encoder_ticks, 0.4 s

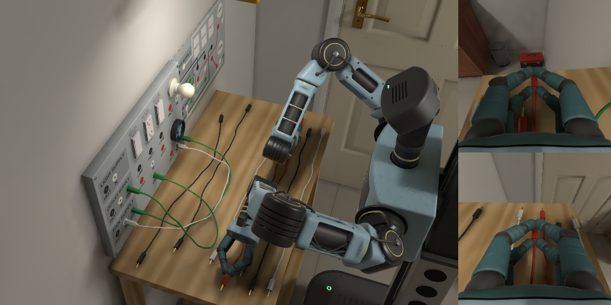R joints 128 9 -135 113 -75 110 78, 389 -242 54, 3 -91 -41, -100 -4 0, 0, tips 19 -5 132, 19 7 132, -19 8 132, -19 -10 132. L joints 129 26 -139 122 -92 112 72, 399 318 56, 10 91 -41, 99 -11 0, 0, tips 19 5 131, 19 -7 131, -19 -9 131, -19 10 132. Torso joints 566. Base. Camera 174 963 1169, 23 -66 -71, -94 -33 0
3501,2149,509,3331,1189,3303,2933,0,19,-5,132,19,7,132,-19,8,132,-19,-10,132,3514,2339,464,3437,999,3323,2863,0,19,5,131,19,-7,131,-19,-9,131,-19,10,132,566,0,0,2048

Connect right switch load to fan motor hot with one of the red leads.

3603,2160,497,3394,1103,3247,2759,0,19,2,129,19,-4,128,-19,-1,128,-19,-1,129,3627,2378,544,3453,960,3287,2685,0,19,1,129,19,-1,128,-19,-1,128,-19,0,128,566,0,0,2048
